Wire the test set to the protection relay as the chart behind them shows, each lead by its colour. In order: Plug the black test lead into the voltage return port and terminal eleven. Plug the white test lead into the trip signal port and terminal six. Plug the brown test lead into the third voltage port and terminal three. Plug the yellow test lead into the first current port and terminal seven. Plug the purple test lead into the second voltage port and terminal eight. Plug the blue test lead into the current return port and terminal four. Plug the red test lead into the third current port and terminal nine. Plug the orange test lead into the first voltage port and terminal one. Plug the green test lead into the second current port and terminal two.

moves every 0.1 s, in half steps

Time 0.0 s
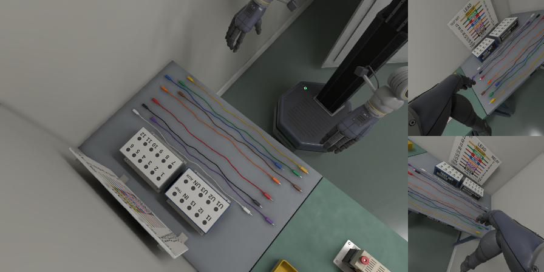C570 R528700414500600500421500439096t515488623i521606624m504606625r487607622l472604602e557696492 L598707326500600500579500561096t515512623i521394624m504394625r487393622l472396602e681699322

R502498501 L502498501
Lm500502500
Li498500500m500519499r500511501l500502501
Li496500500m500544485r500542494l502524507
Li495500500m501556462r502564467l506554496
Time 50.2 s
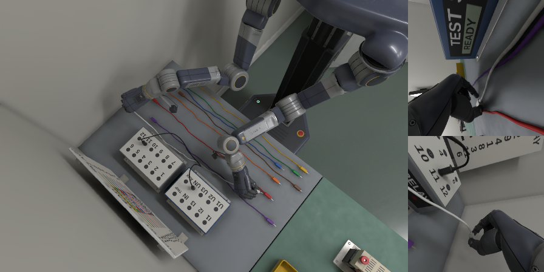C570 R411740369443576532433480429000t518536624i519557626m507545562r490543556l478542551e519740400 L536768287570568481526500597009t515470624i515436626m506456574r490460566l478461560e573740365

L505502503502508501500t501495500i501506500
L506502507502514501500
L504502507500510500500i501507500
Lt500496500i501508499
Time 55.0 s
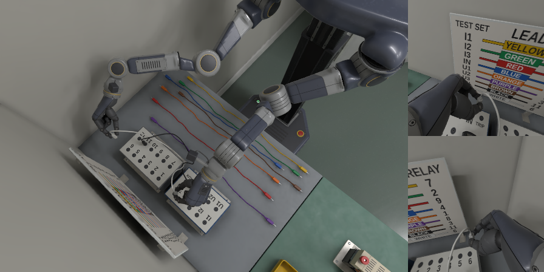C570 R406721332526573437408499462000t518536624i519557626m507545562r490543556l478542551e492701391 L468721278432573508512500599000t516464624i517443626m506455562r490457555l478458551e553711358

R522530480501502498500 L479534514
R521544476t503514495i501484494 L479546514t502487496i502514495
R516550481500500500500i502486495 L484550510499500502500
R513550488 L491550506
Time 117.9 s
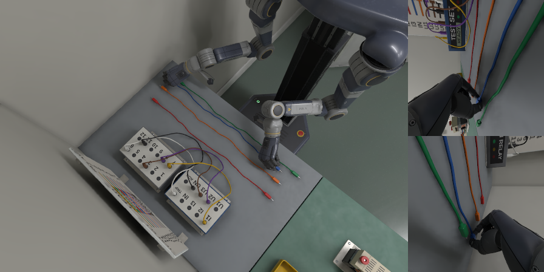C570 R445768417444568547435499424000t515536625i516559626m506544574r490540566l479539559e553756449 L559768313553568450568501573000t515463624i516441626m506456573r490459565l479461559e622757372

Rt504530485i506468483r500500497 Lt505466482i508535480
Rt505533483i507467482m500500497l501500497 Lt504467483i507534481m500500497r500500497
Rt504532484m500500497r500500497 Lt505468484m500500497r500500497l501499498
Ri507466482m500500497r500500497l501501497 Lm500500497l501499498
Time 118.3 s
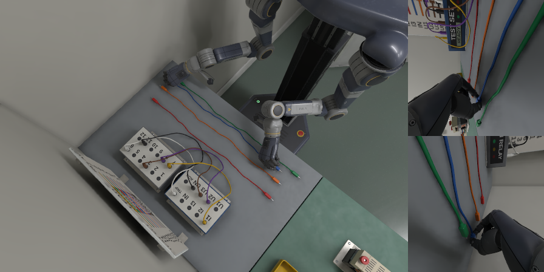C570 R445768417444568547435499424000t515538624i516558626m506544570r490540562l479539556e553756449 L559768313553568450568501573000t514462624i516442626m506456570r490459561l479460556e622757372

R502490501m500500497r500500497 L502490501m500500497r500500497l501499498
R504468499m500500497r500500497l500500498 L501468502m500500497l500500498
R504442493493500504500t504529486i506469484m500500497r500500497l500500498 L494442502497500505500t505471486i507531484m500500497r500499497l500500498
R505422486480500509500t503521491i504477490m500500497l500500498 L490424501493500514500t504479491i505524489m500500497l500500498
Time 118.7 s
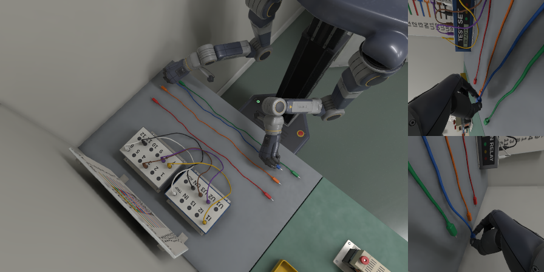C570 R445761416444569546435497424000t514538624i516558626m506544567r491540559l479540554e551757448 L559761313552569449568502573000t515462624i516442626m506456567r490459559l479460554e619757372

R505416480471502514500t503514495i503484494m500500497r500501497l500501498 L483418498491500521500t503486495i503517494m500500497r500499497l500499498
R504420474467502517500m500500497 L476420496490500523500m500500497l500499498
R502428467467502515500m500500497l500501499 L469428494490498525500t502485495m500499498r500499498
R500436461465502509500m500501498r499502499l500501499 L467434492493496527500
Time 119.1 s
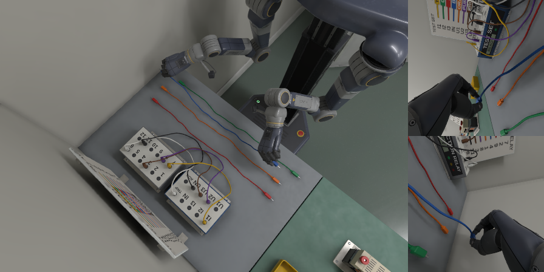C570 R446742409436572528435470430000t515537624i517558626m506545563r491541556l479541551e549757446 L552742311538574444565521573000t515463624i516442626m506455563r490458556l478459551e610757370

R499442455464504505500 L462440489497498528500
R497444449466506503500 L457446484499498529500
R496448445465506501500 L454450483502496531500e441484497
R496454443464506497500 L452454482504496532500
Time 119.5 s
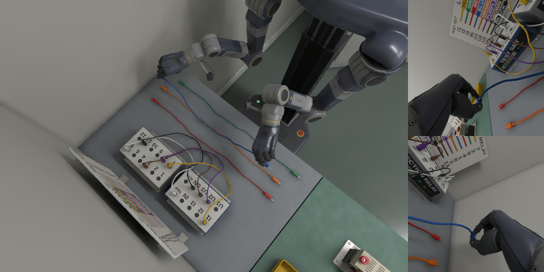C570 R444731396436576510433452444000t515537624i517558626m506545562r490542556l478541551e541757440 L541731308522581446556535575000t515463624i516442626m506455563r490458556l478459551e598754368

R493460440465506495500 L447460481508496531500
R490464437466506490500 L446464475510494530500
R489468433466508488500 L442468474512494532500
R488470429467508486500 L439470473512494532500
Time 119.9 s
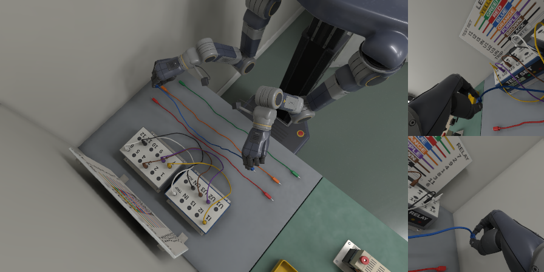C570 R442724381443582492426445461000t515537624i517558626m506545562r490542556l478541551e531755429 L527723303504589454544540580000t515463624i516442626m506455563r490458556l478459551e585748366

R485472427469506483500 L439472471514496531500
R483474426470506481500 L438476467518496530500
R482480424472506478500t504515495r500501500 L435480465520496530500t503480492i504520491r499499500
R480484423473504476500 L433484464522498529500t503477491i504523490
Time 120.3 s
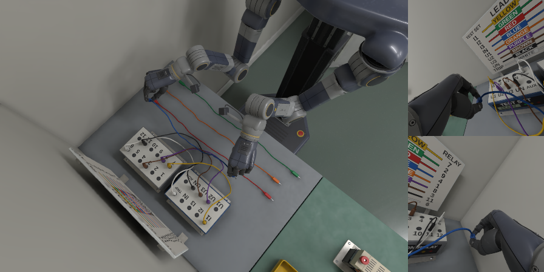C570 R438719363456586476416451477000t515537624i517558626m506545562r490543556l478541551e521749416 L511719295485593467532536587000t515463624i521443626m506455563r490457556l478459551e574740362

R477486421475502476500 L434488461522500527500t504474488i503526487
R476490424477500475500t504518493i502482493 L436492461524500527500t507471487i500528485
R474492426476500473500t504521491i503479491 L436494461524500529500t510468485i504531483
R473496428474500474500t504524489i504476489 L440498460524500529500t510466483i507532482
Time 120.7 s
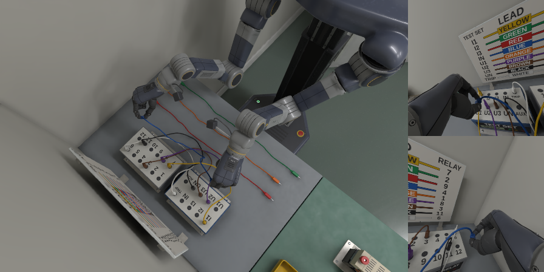C570 R432717345474588460407466485000t516537624i516558626m507545562r490543556l478541551e514740404 L495717287466593484526525593000t513463624i516443625m506455563r490457556l478459551e565731357

R474498432474500474500t504527488i505473487 L442502461524500527500i507532483
R475502436474500474500t504529486i505470484 L446504460524500527500
R475504443476500473500t504532484i506467482 L451506461524500527500
R472506447477500475500 L457508464524500529500
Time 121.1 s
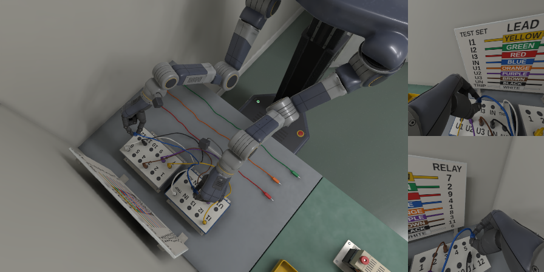C570 R427718330492583445402484490000t516538624i516558625m507545562r490543556l478541551e509731396 L482718279448585501522512597000t513463624i516443626m506455563r490457556l478459551e561723352

R474508457477500477500 L465510468524500527500
R479508468478500479500t505533483 L472510472521500524500
R481506476483500482500 L479508476515500519500
R485506483489500488500t505530486i506470485 L485508483509500512500t509469485i506530485
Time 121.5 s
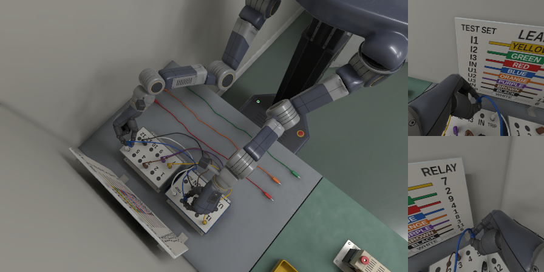C570 R422720323504575434400497491000t516538624i516558625m507545562r490543556l478541551e505724393 L475720274436575512521502598000t513463624i516443626m506455563r490457556l478459551e559719347

R491504490495500495500t503522491i504478490r500501499l500501499 L493506489506500507500t508477490i504522490m500500499r500499499l500499499
R499502496498500499500t503515495i503485494m500500499 L499502496t508484494i503515494
R502498501r500500499 Lt506484494
Ri502484494 Lt504484494i501517493
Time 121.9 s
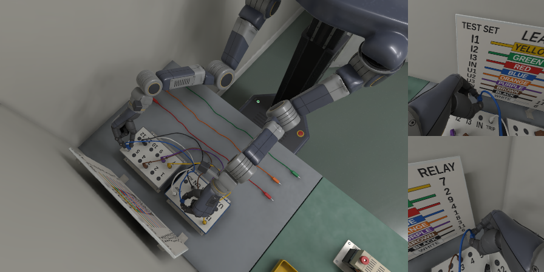C570 R421721321506573432400500491000t516537624i517558625m507545562r490544555l478542550e504723393 L474721272433573515521500598000t519463624i517441626m506455562r490456555l478458550e559717346

Rt502516494m500500501l500500501 Lt501485495l500501501
hold
hold
hold
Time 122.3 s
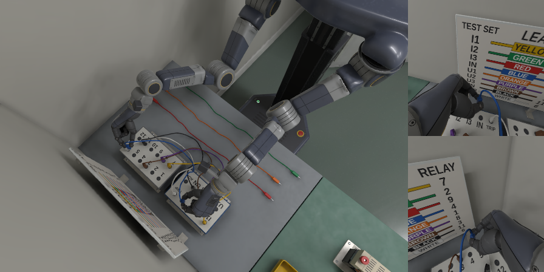C570 R421721321506573432400500491000t516537624i516558626m507545563r490543555l478542551e504723393 L474721272433573514521500598000t518463624i516442626m506455562r490456555l477458551e559717346

hold
R509512487 L493516506t500484494i503516494m500500501
R514528476t502514495i502485495r500500501 L482536511498498501500
R516542473i502486495 L482548509t500486495i503515495r500500501
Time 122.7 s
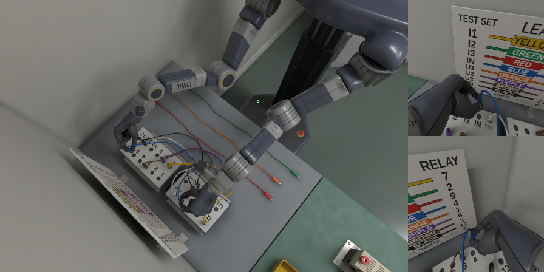C570 R423725318506573432400500491000t516537624i516559626m507545563r490543556l478542551e505724393 L471726273433573513520500598000t518463624i516442626m506455563r490456555l477458551e560719347

R515550479t502513495 L486550508t500486495
R512550489500502500500 L493550506i502514495
R507546494t502513496 L497546505t500487496
R504538499500500500500 L501536502
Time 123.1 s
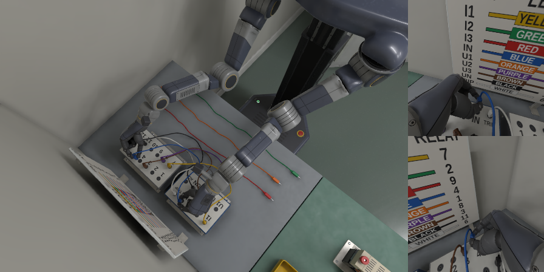C570 R424735315506573432400500491000t516537624i517558626m507545563r490543556l478542551e508728394 L469736274433573513520501598000t516463624i516441626m506455563r490456556l477459551e561722348

R502526501 L502528501
R502514501 L504514501
R502502501
hold
L502498501
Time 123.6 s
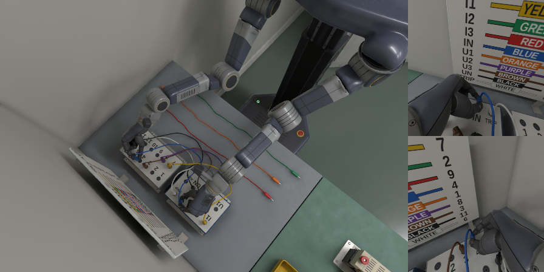C570 R424739315506573432400500491000t516537624i517558626m507545563r490543556l478542551e509729395 L469740274433573513520501598000t516463625i516442626m506455563r490456556l477459551e562724348

hold
Ri501487495
hold
hold
R504496501
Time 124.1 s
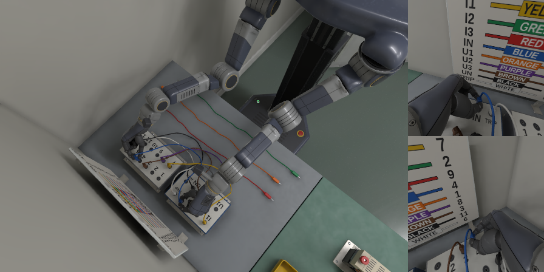C570 R424739315506573432400500491000t516537624i516558625m507545563r490543556l478542551e509729395 L469740274433573513520501598000t516463625i516442626m506455563r490456556l477459551e562723348

hold
hold
hold
R502500499 L502500506
R504502499 L503500510502500501500
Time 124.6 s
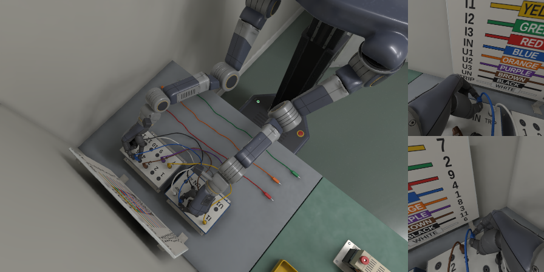C570 R424739315506573432400500491000t516537624i516558625m507545563r490543556l478542551e509729395 L469740274433573513520501598000t516463625i516442626m506455563r490456556l477459551e562724348

R504502501 L503502510
R502504501 L503504505
R502506501 L504506501
R502506501 L504508499
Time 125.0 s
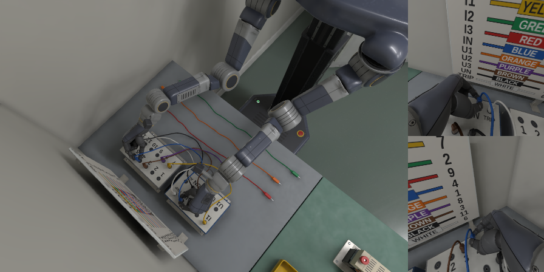C570 R424740315506573432400500491000t516537624i516558625m507545563r490543556l478542551e509730395 L469741275433573514520500598000t516463625i516442626m506455563r490456556l477459551e563724349

R502506501t500513495i502486495 L504508499
R502508501 L502506501
R503508503 L502506501
R503508503 L502508501
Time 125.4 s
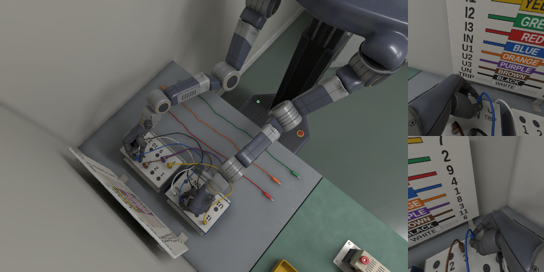C570 R425742315506573432400500491000t515537624i516558625m507545563r490543556l478542551e510730395 L469742275433573514520500598000t516463625i516442626m506455563r490456556l477459551e563725349

Rt501514495i502485495 L502508501t501485495i502516494
Rt502517494i503482493 Lt501482494i503519493
Rt502520493i504480492 Lt501479492i503521491
Rt502522491i504477490 Lt502477491i504524490
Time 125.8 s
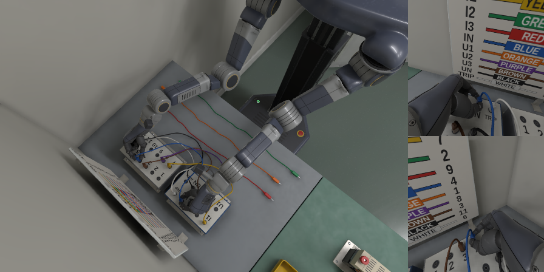C570 R424742315506573432400500491000t515537624i516558626m507545563r490543556l478542551e510730396 L469743275432572514520500598000t516463625i516442626m506455563r490456556l477459551e563725349

R504506499502498499500t503528487i505471486l501499500 L501506502499502498500t503470486i506530485l501500500
R504510499501496502500t504535481i504464479 L501508504498504499500t505463480i508537479
R504514501500494506500t505536481i505463478 L501514504494506502500i508537478
R506526500500492508500 L501526504492508502500
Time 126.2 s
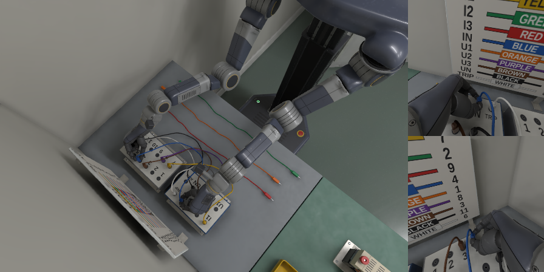C570 R425743315506573432401497489000t514538624i517558626m507545563r490543556l478542551e510731396 L469744275432573513522503597000t516462624i516442626m506455563r490456556l478458551e564726349

R504536499500492506500 L501536504494510500500t504463480
R503536497503494503500 L499538504498508499500
R503534497504494501500 L499532502499504498500
R505530497 L499530504
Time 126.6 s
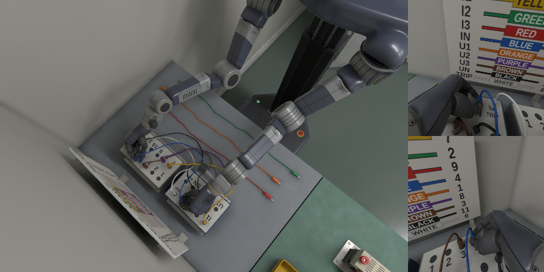C570 R425745315505572431402492484000t516539624i516558626m507545563r490543556l478542551e510733398 L469746275432572513527508596000t517462624i516442626m506455563r490456556l478458551e565727348

hold
hold
R504516499501500498500t503532483i506466481m500499501 L501514504501500498500t502467483i507535481m500500501r500501500e498502509
R504504501500500500500t501517493i503480491m500499504r500498504l500499501 L502502501500500500500t500482492i503520491m500500502r500502503l501502502
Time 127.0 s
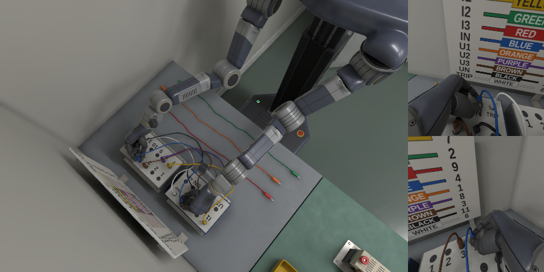C570 R425745315505572431402491484000t516539624i516558626m507545563r490543556l478541551e510733398 L469745275431572513526508596000t517462624i516442626m506455563r490457556l478458551e565727349

R504502501t500498499i500498498m500499508r500496506l501498506 L504502501t498501499i500502498m500500506r500503507l500501504
R505498503t499492501i499505500m500499509r500498505l501498508 L507498502t498508500i499494500m500501506r500502508l500502505
R505482511t499491501i499506500r500499504 L513482503t498508500i500494500m500501505r500501506l500501505
R503462518502498501500t499491501m500499504r500500504 L521462501t498508500i499494500m500500503r500500504
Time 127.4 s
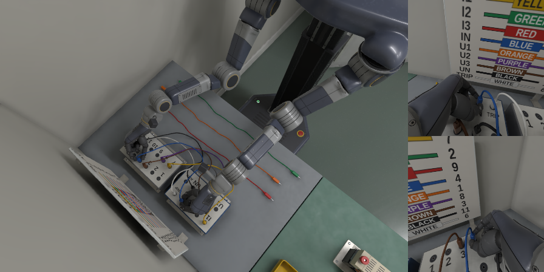C570 R425744316505572431402492484006t515532624i515563625m507543572r490540562l479539558e511734398 L470744275432572513526508596006t516468624i515438625m507456569r490460564l478461556e565728350

R503452520512496507500t500497500m500500502r500500503 L523452502493504489500t499503500i500498500m500500502l501500504
R503454520524492512500i500500501r500500503l500500501 L519456503488506476500t500500501m500500502
R503460520529490515500t500502500i500499500 L521458501484506471500i500501500m500500502
R504462522531490515500t500501500 L525462502484508469500t500499500m500500502
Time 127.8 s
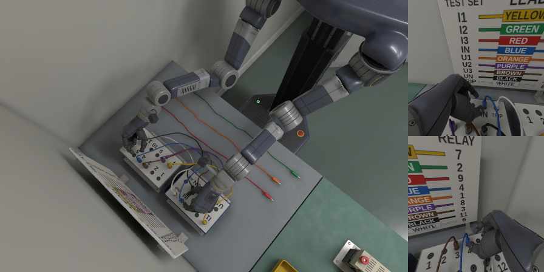C570 R425735321502582443404487477010t515529624i515565626m507543574r490540566l479539560e508731397 L475735275443582509531512594010t515471625i515436625m507456572r490460566l479461560e563725349

R505462526531490515500 L530464503486508469500
R506462531531490515500 L535462505486506471500m500500502l500500499
R507466535529490515500 L541466508484506471500
R508470539529488515500 L546468509484508471500
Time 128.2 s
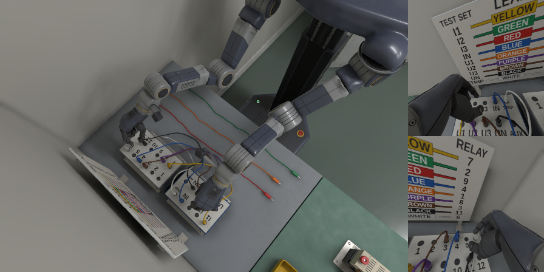C570 R426727328496593463407482467009t515530624i515563625m507543574r490540566l479539560e504727397 L483728276464593501539514591009t515470624i515436625m507456574r490460566l479461560e562722347

R508474546531488515500 L550472508484508471500
R509476549531490515500 L554478509484506471500
R510482553531490515500 L560484509486506469500
R511488557531490515500 L565488510486508469500
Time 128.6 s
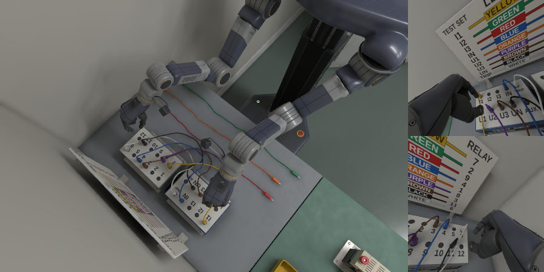C570 R427723339487598485413481455009t515530624i515563625m507543574r490540566l479539560e502727399 L495723277486599491547515587009t515470624i515436625m507456574r490460566l479461559e563723346

R510494562529490515500 L569492511486508471500
R510498563529490515500 L571498512486506471500
R511506565531490515500 L573506512484506469500
R511512567531490515500 L575514511484506469500
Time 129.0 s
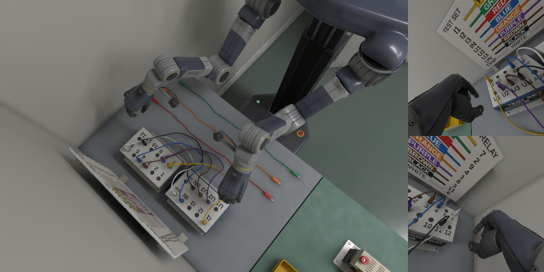C570 R428722354475597506419482444009t515530624i515563625m507543574r490540566l479539560e501732404 L512723279508597479555514583009t515470624i515436625m507456574r490460566l479461559e567729347

R512522569531490515500 L578522513486506471500e530538513
R512528569531490515500 L576528513486506471500
R511536567531490515500 L574536514484508469500
R510544563529490515500 L571544512484506469500
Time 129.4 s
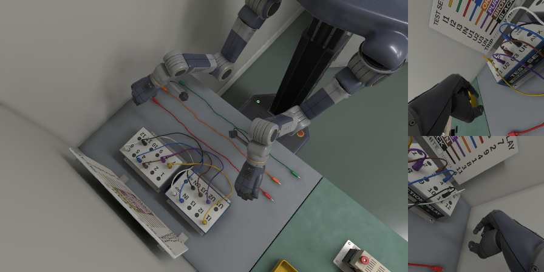C570 R430729370463589525426488434009t515530624i515563625m507543574r490540566l479539560e505740413 L529729281528590467562510578009t515470624i515436625m507456574r490460566l479461559e576739350

R511552559529490515500 L567552511486506471500
R510560555531490515500 L563560510486506471500
R510570547531490515500 L554570509486506469500
R508578539529490515500 L543578507486506471500
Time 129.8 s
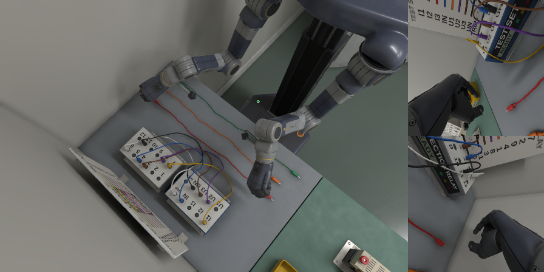C570 R431742383450577541432495427009t515530624i515563625m507543574r490540566l479539560e515750425 L543742283546577455567503574009t515470624i515436625m507456574r490460566l479461559e590749356

R507578527521492511500 L531578506488506478500
R505570517514496507500 L520572505493504487500
R503554510 L511556503
R502540506 L506538500
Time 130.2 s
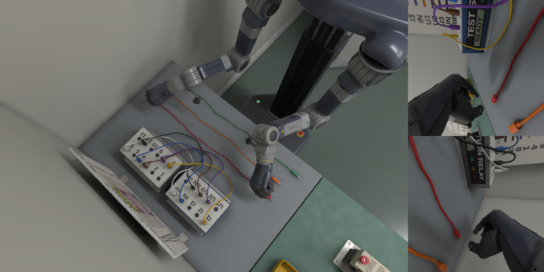C570 R431757388444568548435501424009t515530624i515563625m507543574r490540566l479539560e525754432 L548757284552569449569500572009t515470624i515436625m507456574r490460566l479461559e601754361

R503520503 L502520501500500500500
L502506501
hold
hold
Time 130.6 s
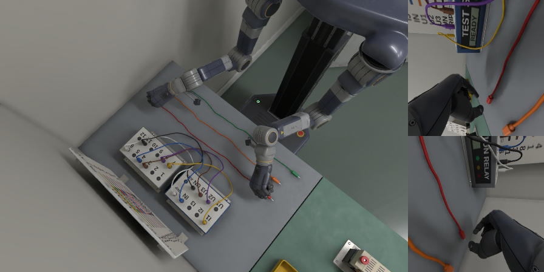C570 R432760388445568547435500424009t515530624i515563625m507543574r490540566l479539560e526755433 L548760284552568449569500572009t515470624i515436625m507456574r490460566l479461559e602754362

R502510499 L501510504500502500500
R503522497 L500522506500504500500
R504528499 L501526504500504500500
R504526499501498502500 L501526502500504500500
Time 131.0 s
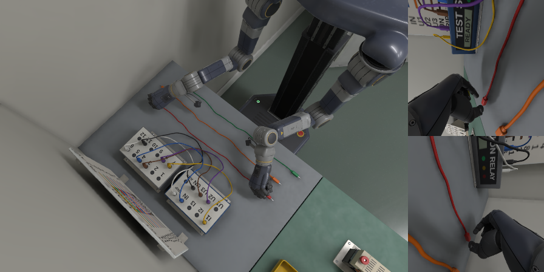C570 R432765387444568547435500424009t515530624i515563625m507543574r490540566l479539560e527755434 L548764284551568448571500570009t515470624i515436625m507456574r490460566l479461559e604755363

R502520501 L502522501
R502514501 L502514501
R502510501 L502508501
R502506499 L501506502
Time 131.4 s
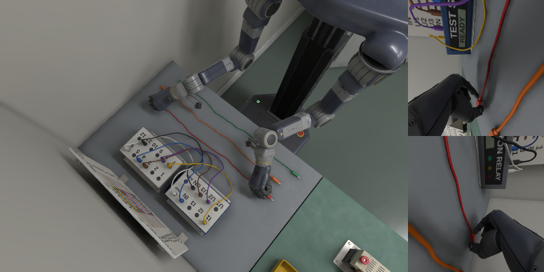C570 R432767387444568547436500423009t515530624i515563625m507543574r490540566l479539560e529756435 L548767285551568448572500570009t515470624i515436625m507456574r490460566l479461559e606755364

L500504500
R502500501
hold
Lt501499500
hold
Rt501500500
Rt501504500i501496500 Lt501495500i501504500
hold
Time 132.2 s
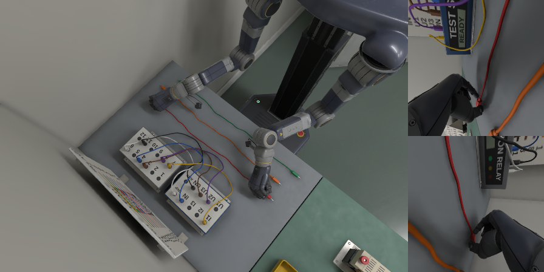C570 R432768387444568547436500423008t515530624i515564625m507543574r490540566l479539560e529756435 L548768284551568448572500570008t515470624i515437625m507456574r490460566l479461559e606755364

Rt500504500i500495500
Rt500504500i501494500 Lt500496500i500505500
Rt500504500i501494500 Lt500496500i500505500
Rt500504500i501493500 Lt500496500i501506500
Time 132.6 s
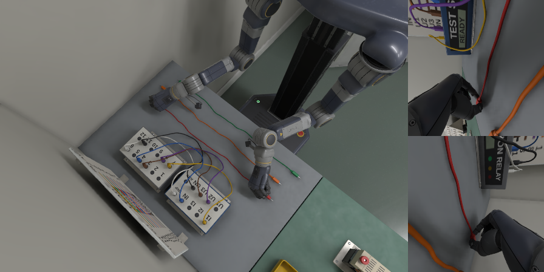C570 R432768387443568547436500423002t515535624i516560626m507543574r490540566l479539560e529756435 L548768284551568447572500570002t515465624i515440626m507456574r490460566l479461559e606755364

R501502502t500505498i501492497 Lt500495499i501507498
Rt502518493i504479491m500500498r500501498l500500498 Lt502482493i504520492m500501498r500500498l500500498
Rt504530486i506469483m500500497r500500497 Lt504471486i506531484m500500497r500500497l501500497
Rt505533483i507467481m500500497l501500497 Lt505467483i507534481
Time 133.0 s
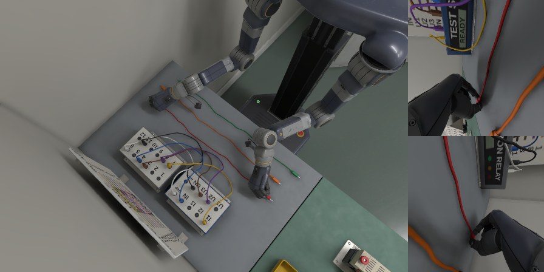C570 R432767387443568547436500423000t515536624i517557626m507544572r490540565l479539558e529756435 L548767284551568447572501570000t515462624i517442626m507456573r490460565l479461558e606755364

Ri506466481m500500497r500500497 L505504503i506535481m500500497r500500497l501499497
Rt505532484m500500497r500500497l501501497 Lm500500497r500500497
R502490501i507467482m500500497r500500497 L502490501i507534481m500500497l500500498
R504468501m500500497r500500497l500500498 L501470502m500500497r500500497l500500498
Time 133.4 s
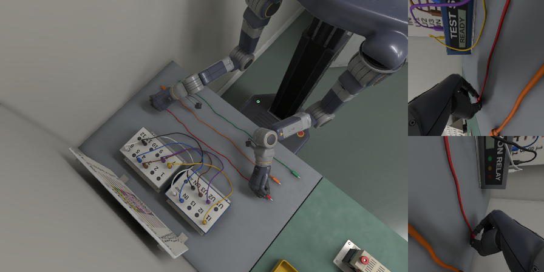C570 R432767387444568547436500423000t514537624i516557626m507544569r490540561l479540555e529756435 L548767285551568448572500570000t515462624i516442626m507456569r490460561l479460555e606755364

R505440495491500504500t505529486i506470484m500500497r500500497l500500498 L497442503496500507500t504471486i506532483m500500497l500500498
R508422492478502510500t504522491i504477489m500500497l500500498 L493422504489498520500t503479491i504525489m500500497r500499497l500499498
R511416487471502514500t503514495i503484494m500500497r500501497l500501498 L489416505485498529500t502486495i503518493m500500497r500499497l500499498
R514420482469500514500m500500497l500501498 L483420505483498531500m500500497l500499498
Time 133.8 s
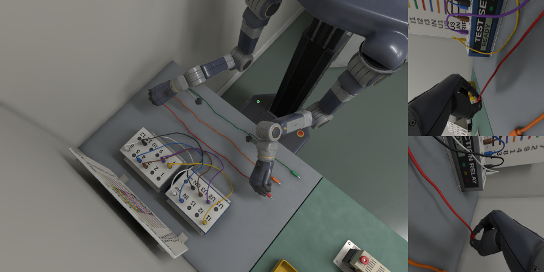C570 R433752385440570538436486425000t515537624i518557626m507544565r491540558l479540553e528755434 L546752285542571443570514570000t515462624i517442626m507456565r490459558l478459552e604755363

R513426478466502513500m500501498 L476428502485498531500m500500497r500499498
R510434475465504509500t503515495m500501498r499501499l500501499 L473436499490498532500i502517493m500499498l500499499
R511442470464504505500 L470442497495496535500
R512446468464504503500 L468446496495494536500t503484495r499498499
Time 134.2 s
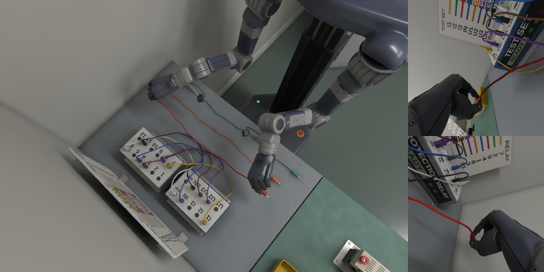C570 R435738378435574520436462433000t515536624i517557626m507545563r490541556l478541551e527755432 L539738285526574438562536569000t514463624i516442626m507455563r490458556l478458551e600753361

R512450468465506501500r500502499 L464450497497494536500
R512454466466506496500 L462454496501494535500
R511460462465506495500 L461460494505494534500
R510464460464508491500 L459464492507494533500
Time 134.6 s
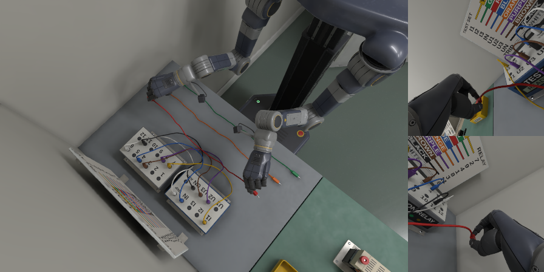C570 R437729371437577505433448447000t515536624i517557626m507545562r490543556l478542551e524753427 L530729284510578439549550572000t515464625i516443625m507455563r490457556l478458551e592750358

R510466458466508488500 L456468491509492533500
R509470456469508485500 L454470489513492534500
R507474455471508483500t504516495 L451472488515494533500
R506476453470506481500 L451476486518494530500
